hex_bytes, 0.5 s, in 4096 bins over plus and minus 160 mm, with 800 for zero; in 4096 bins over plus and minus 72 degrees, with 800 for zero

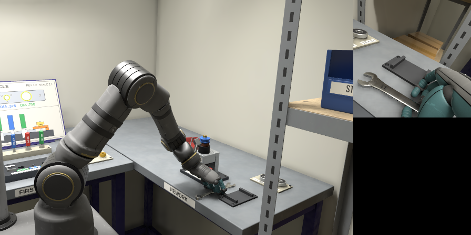R 143 467 925, 33 90 27, 66 -1 -75, 11, tips 15 22 90, 15 55 91, 5 37 62. Base. Camera 466, 1 24 97, 100 -4 0

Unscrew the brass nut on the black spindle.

8037FD806800800800F0A8038057F98177937EE800800800800800800
